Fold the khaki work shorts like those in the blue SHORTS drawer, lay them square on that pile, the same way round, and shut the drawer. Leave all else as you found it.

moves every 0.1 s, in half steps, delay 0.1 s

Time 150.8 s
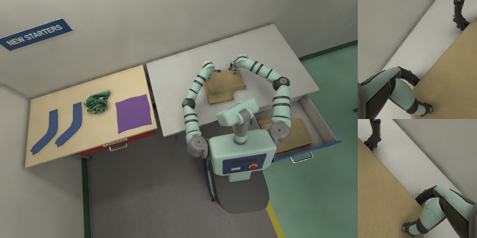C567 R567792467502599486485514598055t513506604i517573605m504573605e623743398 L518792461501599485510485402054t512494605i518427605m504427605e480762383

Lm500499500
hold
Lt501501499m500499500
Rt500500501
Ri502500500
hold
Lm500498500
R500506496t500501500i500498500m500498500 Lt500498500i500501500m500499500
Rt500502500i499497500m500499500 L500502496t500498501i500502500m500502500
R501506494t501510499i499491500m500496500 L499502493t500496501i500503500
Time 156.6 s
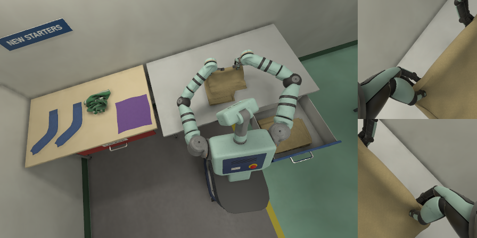C567 R569767452502599486485514598004t516532603i522548605m503549605e633728392 L520766445502599487512486402003t516467603i525453604m503450605e472752382

R505460474502500501500m500490495 L503458473502500501500
R503460473502500501500t501528486i493485493 L504460471i492516493
R501460472503500499500 L503460473503500499500
R504462471503500499500 L504462471504500500500i494518492
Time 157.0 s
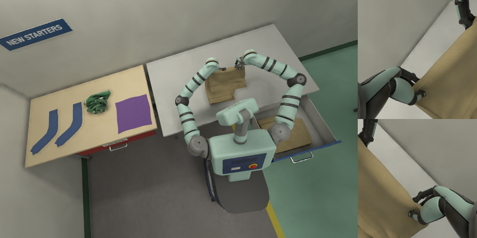C567 R570758447502599488486512598003t515531604i525546604m502549605e636724389 L521758440502599488512488401002t513466603i515451605m503451604e470746381

R504462471502500501500m501489495 L503462469i502520491m501510496
R505462469502500501500 L503464469502500501500t504474487
R504462467504500500500t502529485 L505462469504500502500
R503464469504500500500 L506462468504500502500t503474486
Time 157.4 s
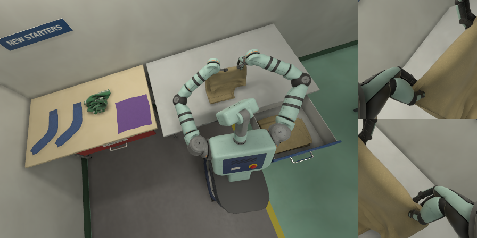C567 R571751441502600491486509599003t515531604i524546604m502548605e639719386 L522751434501600492512492401002t513466603i515451605m504451605e468739380

R505462469504500502500m502490495 L503462469504500500500
R504460471504500502500 L502462470
R502460475504498500500 L502460475504500500500e502480496
R502460477504498500500i492485493 L503458477504500500500e503482497
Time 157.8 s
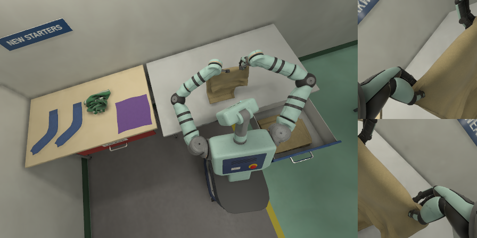C567 R572743435501600495485505599003t515531604i525546604m504549605e641716382 L523743428501600495512495401002t513466603i515451605m504451605e466733378

R503458479504500500500 L503458477504500500500e504476495
R503456479504500500500 L503458479505500502500e504478495
R503454479506500501500 L501454478506500501500e503472493
R503458484506500501500i494483492 L502456481506500501500e501476492
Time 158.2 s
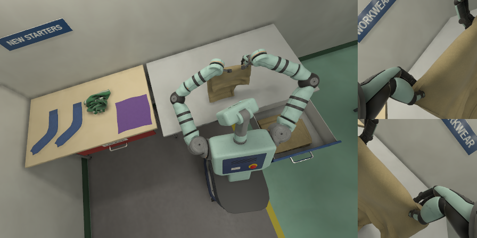C567 R573734431500600499485501599003t514532604i522547605m504549605e642712380 L524734424500600499512499401002t513466603i515451605m504451605e466726376

R500458485504500500500 L502458486506500501500e505478494
R501466487504500500500 L501466487e504484495
R500474491 L500472489502500501500e505490498
R501482494502500501500i498482491 L499482493504500502500e502502501
